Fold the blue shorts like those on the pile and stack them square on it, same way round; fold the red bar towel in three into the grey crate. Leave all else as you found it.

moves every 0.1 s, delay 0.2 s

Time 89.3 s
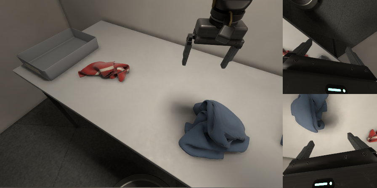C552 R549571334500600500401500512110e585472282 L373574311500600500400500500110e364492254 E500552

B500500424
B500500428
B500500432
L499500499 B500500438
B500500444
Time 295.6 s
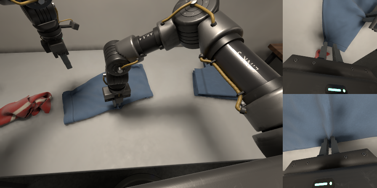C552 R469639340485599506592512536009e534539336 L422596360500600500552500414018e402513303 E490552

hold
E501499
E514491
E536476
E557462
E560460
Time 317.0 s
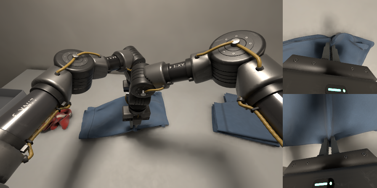C542 R489635342486599509597512519009e552539320 L487637396497596529599499512005e450554332 E505542

R489500498 L485500499
R491500499500498500500 L487499499500498500500
R493499499 L490499499
R496499499500499500500 L494500499500499500500
hold
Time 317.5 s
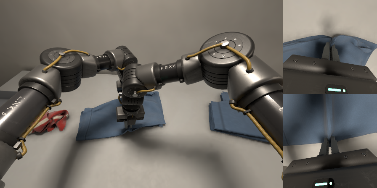C542 R484635341486599508597512523009e548539320 L480636395496596529599499515005e443553333 E505542

R500500500
hold
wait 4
R500502500 L500501500
R500504500 L500503500
R500507500 L500506500
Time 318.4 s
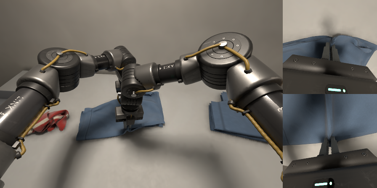C542 R483635341486599508597512523009e546539319 L479637395496596529599499516005e442553333 E505542

R500510500 L500509499
R500512499 L500510499
R500512499 L500510500
R500509500 L500507500
R500506500 L500505500
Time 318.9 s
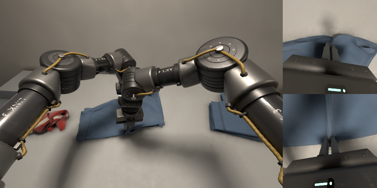C542 R483639341486599508597512523009e546543320 L479640395496596529599499516005e442556333 E505542

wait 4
L500501500
hold
hold
hold
L500500500500500500503
L500501500
L500501500500500500508
hold
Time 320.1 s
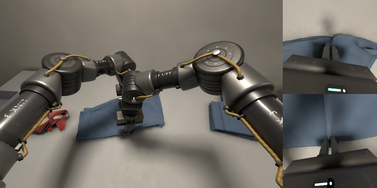C542 R483641341486599508597512523009e546544320 L479642395496596529599499516005e442557333 E505542

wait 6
L500501501
hold
L500500500
L500500500
hold
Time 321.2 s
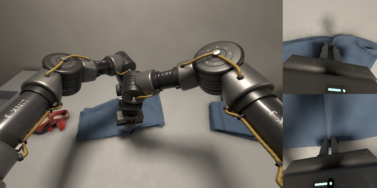C542 R483641341486599508597512523009e546544320 L479642395496596529599499515013e442557333 E505542

L500501500
L500501500
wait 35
L500501500500500500506
hold
hold
hold
L500501500500500500506
hold
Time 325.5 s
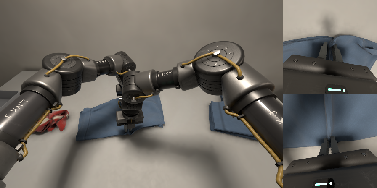C542 R483641341486599508597512523009e546544320 L479643395496596529599499516019e442557333 E505542

hold
hold
L500500501500500500507
hold
L500501500
L500501500
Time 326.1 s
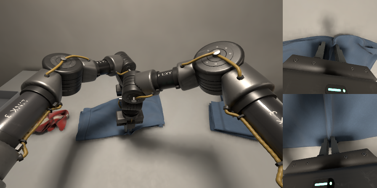C542 R483641341486599508597512523009e546544320 L479643395496596529599499516031e442557333 E505542

L500501500500500500506
hold
hold
hold
L500500500500500500507
hold
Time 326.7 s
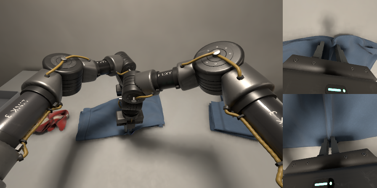C542 R483641341486599508597512523009e546544320 L479643395496596529599499515037e442557333 E505542

L500501500
hold
L500501500500500500506
hold
hold
hold
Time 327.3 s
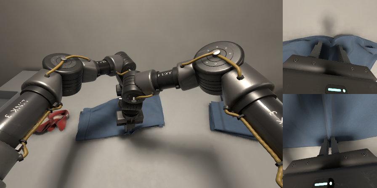C542 R483641341486599508597512523009e546544320 L479643395496596529599499515050e442557333 E505542

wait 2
L499495500499502501500
L499487498498504501500
L499477497497509502500
L499471496496513503500
L498476497496516504500
L498485498495517503500
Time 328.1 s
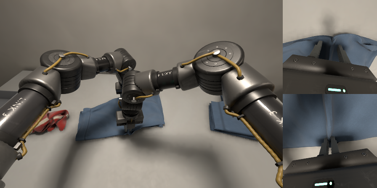C542 R483642341486599508597512523009e546544320 L479638394497596527600501509050e442554333 E505542

L496492499495518503500
L496494500496519503500
L496495500496519503500
L496495500496519503500
R500500500 L496496500497519502500
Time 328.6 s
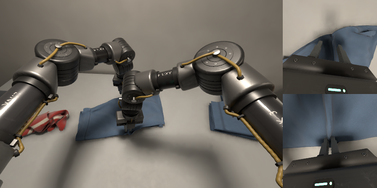C542 R483642341486599508597512523009e546544320 L477630393498598520597507475050e443546332 E505542

L497498500497520502500
L497499500497520502500
L498499500497520502500
L499499500497519502500
L500499500497519502500
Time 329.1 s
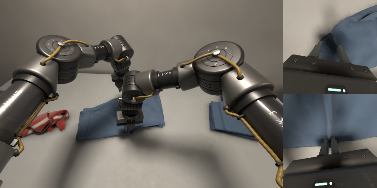C542 R483642341486599508597512523009e546544320 L476629394500599514582508443050e445545332 E505542

L500500500496519502500
L500501500496519502500
L501502500497519502500
L501502500497520502500
L501502500497519501500
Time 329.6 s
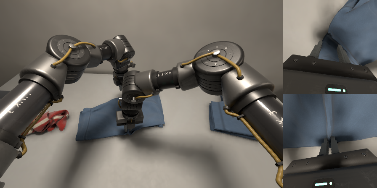C542 R483641341486599508597512523009e546544320 L475629394501600508558506419050e452545331 E505542

L502503500497519501500
L502504500497519501500
L502504500497518501500
L502503500498513500500
L501502500499508500500
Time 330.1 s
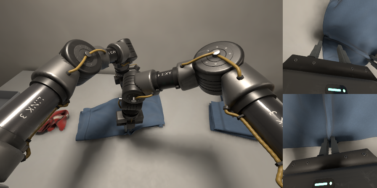C542 R483641341486599508597512523009e546544320 L476630394500600503530502405050e457547330 E505542

L500501499499504500500
hold
hold
R500500497500500501500 L501500498
R501500493 L500500494499500500500
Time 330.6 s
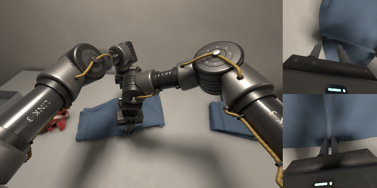C542 R483642341486599508597512523009e546544320 L476631394500600500516500401050e459549330 E505542

R501500487499500502500 L500500489497499499500
R502500482498501503500 L499501485496499499500
R502500479498501503500 L499501483495498499500
R502500478498501503500 L499501482495499500500e492497502
R502500479498501503500 L499501482495499500500e492500503
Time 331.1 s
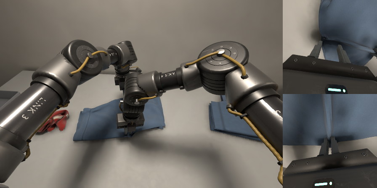C542 R484642336482598507596516522009e550545321 L476632389501600496517496402050e455546331 E505542

R502500480498501503500 L499501482495499499500e490500502
R502500485498501502500 L500501486496499499500
R501500490 L499501491
R501500495499500501500 L500500495499499500500
hold
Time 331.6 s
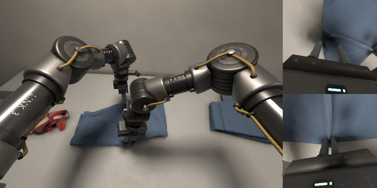C542 R485642327478597505596521520009e555545322 L476632381502599489519489402050e452545331 E505542

hold
hold
hold
hold
hold
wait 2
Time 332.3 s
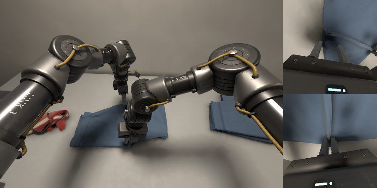C542 R485642326477597504596522520009e556546322 L476632380503599488520488403050e451545331 E505542

L500503501
L501506501500501500503
L501511501
L501514502500500500505
L501516503
L502515502
L501512502
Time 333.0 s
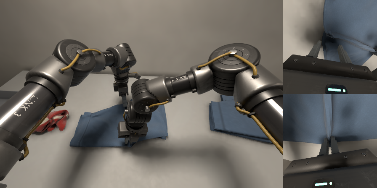C542 R485642326477597504596522520009e556546322 L476636381502599488519488403055e452548331 E505542

L501508501
L501504501
hold
L500500500
hold
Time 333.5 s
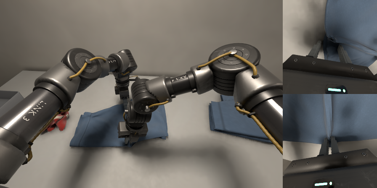C542 R485642326477597504596522520009e556546322 L477642382502599488519488403055e455553331 E505542

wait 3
L500500500
L500502500
L500503499
L500504499
L500504499
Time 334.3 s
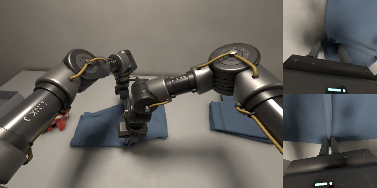C542 R485642326477597504596522520009e556546322 L477642382503599488519488403055e455553331 E505542

L500504499
L501503499
L500503499
L500504499
hold
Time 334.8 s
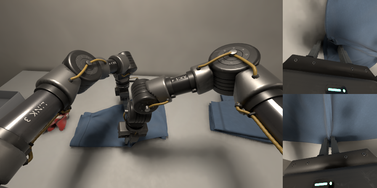C542 R485642326477597504596522520009e556546322 L477644382502599488519488403055e455554331 E505542

R500500500 L500503499
hold
L500503499499500500495
L500503498
L501503497499500500490
L501503496
L501503495499501500490
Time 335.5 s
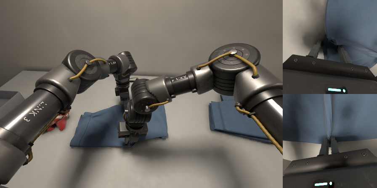C542 R485642326477597504596522520009e556546322 L477644382502599489519489403045e455554331 E505542

L501503494498501500490
L501502494498500500495
L501502495
L501503495499500500490
L501503495
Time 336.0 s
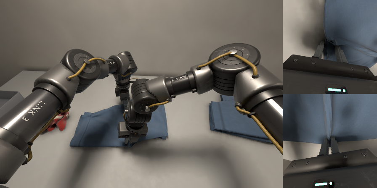C542 R485642326477597504595522520009e556546322 L477644380502599488519488403033e454554331 E505542

L500502495500500500493
L500502496
L500503497500500500494
L501503497
L501503497499500500493
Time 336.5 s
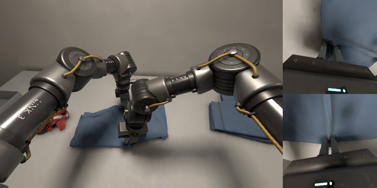C542 R485641326477597504596522520009e556546322 L477644379502599488519488403017e452553332 E505542

L501502497
L500503497500501500494
L500503497
L500503497
L501502497
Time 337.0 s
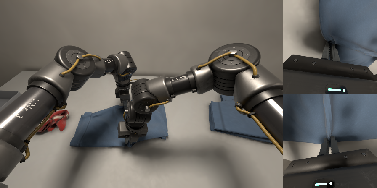C542 R485641326477597504596522520009e556546322 L478644377502599488519488403006e450552332 E505542

R500500500
L501503498
hold
hold
hold
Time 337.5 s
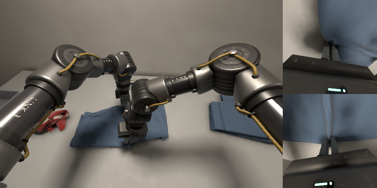C542 R485641326477597504596522520009e556546322 L478644377502599488519488403006e449551332 E505542

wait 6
R500498500 L500500499500500500500
R500495500 L500496500501500500500
R500491500 L500489500502500499500
R500488500 L500482501503500499500
R500485500 L500478501503500499500
R500484500 L500477501503501500500
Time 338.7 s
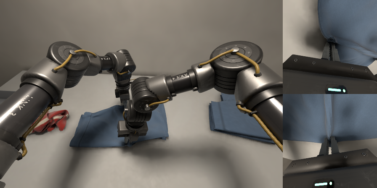C542 R485638326477597504595522520009e556543321 L478640376503599490519490402005e446547332 E505542

R500484499 L500477502503501500500
R500486499 L501479502503500499500
R500490500 L501484501502500499500
R500493500 L500490500501500500500
L500495501501500500500
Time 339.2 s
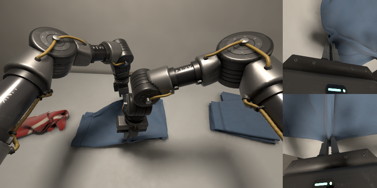C542 R485631326477597504596522520009e557538321 L478629377504600495518495402005e441539332 E505542

hold
L500499500
hold
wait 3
R501496500 L500496500
R501491500500501499500 L501492500501501500500
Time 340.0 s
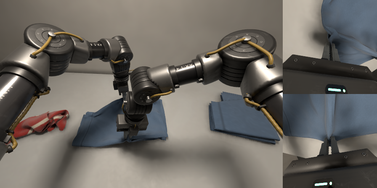C542 R485630326477597504596522520009e557538321 L478628377504600496518495402005e441538331 E505542

R502484500e501485497 L503483500502501500500
R503478499499501498500e502481496 L504477499
R505474500e502479495 L504472500502500499500
R505473500499501498500e503480495 L505472499503501499500
R504472500499501498500e503479494 L505471500
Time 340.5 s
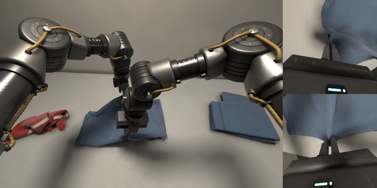C542 R486623326479598503596520519009e558531319 L479621378504600498517497402005e440532330 E505542

R504473500499501498500e502479493 L504471500502501500500
R504472500499501498500 L505471500502501499500
R505472500499501498500 L505471499503501499500
R504472500499501498500 L505471500
R504473500499501498500 L504471500502500500500
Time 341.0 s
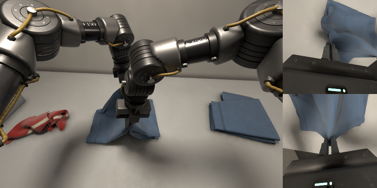C542 R488609326482598502597517517009e559520316 L482606377506600502516501401005e439523327 E505542

R504473500498501498500 L505471500503500500500
R505472501 L505472500503501499500
R504473500499501499500 L505472500502501499500
R504476500499501498500 L504474500502501500500
R503481500 L503480499
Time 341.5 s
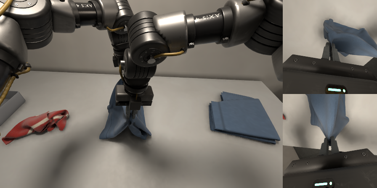C542 R490595326485599501598515515009e560511312 L484592378507600507515506401005e441514324 E505542

R502487500 L502486500501500500500
R501494500
hold
hold
L500499499
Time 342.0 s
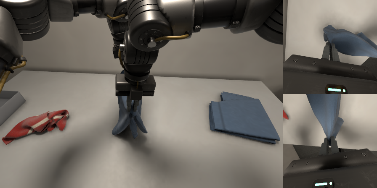C542 R491588327486599500598514514009e560508310 L485585378507599508514507401005e442511322 E505542

hold
hold
L500499500
hold
hold
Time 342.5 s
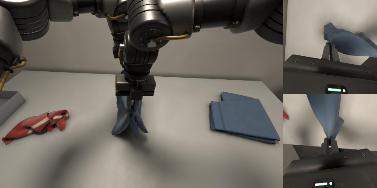C542 R491588327486599500598514514009e560508310 L485585377507599508514507401005e442511322 E505542

hold
hold
R500496499e499494499 L500496500e498496500
R500490500e499488499 L500490500e498490500
R500482500e500481499 L500482500e498482500
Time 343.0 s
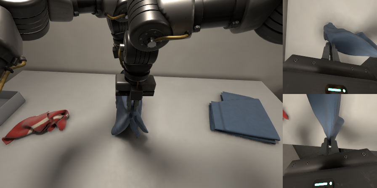C542 R491588327486599500598514514009e560507310 L485585378507599508514507401005e442511322 E505542

R500476499e500477499 L500476499e499477500
R500471499e500473498 L500471499e500473499
R500470499e500473498 L500470499e500473498
R500473499e500475499 L500473500e500475499
R500475499e500476500 L500475500e500476500
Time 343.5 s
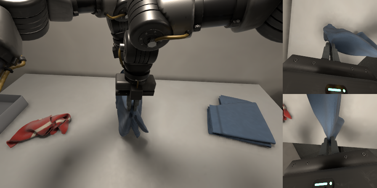C542 R491587327486599500598514514009e560505309 L485584378507599508514507401005e442509322 E505542

R500476500e500476500 L500476500e499476500
R500476500e500476500 L500476500e499476500
R500476500e500476500 L500475500e499476500
R500476499e500476500 L500475499e499476500
R500477499e500477500 L500477499e499476500
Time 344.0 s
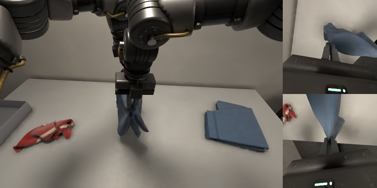C542 R491587327486599500598514514009e560505309 L485583378507599508514507401005e442509322 E505542

R500481499e500479501 L500481500e498478501
R500488500e500486502 L500488500e498485501
hold
hold
hold
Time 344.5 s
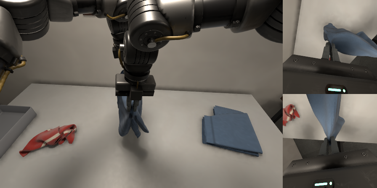C542 R491589327486599500598514514009e560508310 L485585378507599508514507401005e442511322 E505542

hold
hold
hold
hold
hold
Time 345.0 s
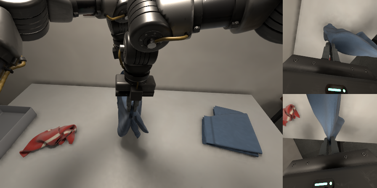C542 R491589327486599500598514514009e560507310 L485585378507599508514507401005e442511322 E505542

hold
hold
hold
hold
hold
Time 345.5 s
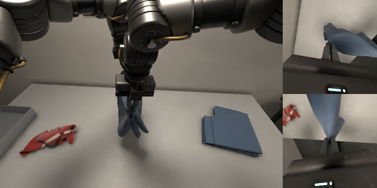C542 R491589327486599500598514514009e560507310 L485585378507599508514507401005e442511322 E505542

hold
hold
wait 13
E496501
E480503
E453507
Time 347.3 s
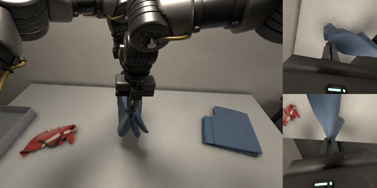C542 R491589327486599500598514515009e560507310 L485585378507599508515507401005e442511322 E505542

E421512
E390517
E365521
E347524
E338525
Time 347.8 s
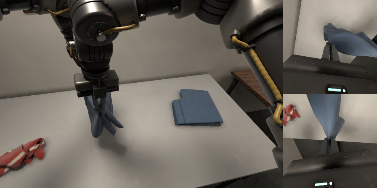C546 R452587315487599495584514553009e522506327 L426584359503599510553507416005e409510291 E481546

E339525
E349523
E369520
E395516
E429511
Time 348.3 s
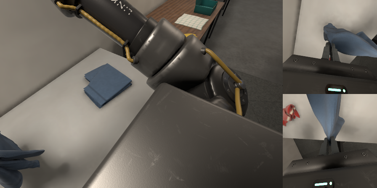C553 R404585254495599487519514597009e443503314 L354581265494599509598507481005e392507206 E434553

hold
hold
hold
hold
hold
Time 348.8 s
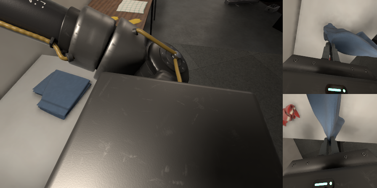C555 R401584231499599486495514599009e425503298 L350580229492599507600507505005e401506181 E420555

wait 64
E502500
E516498
E542496
E575493
E607490
E632488
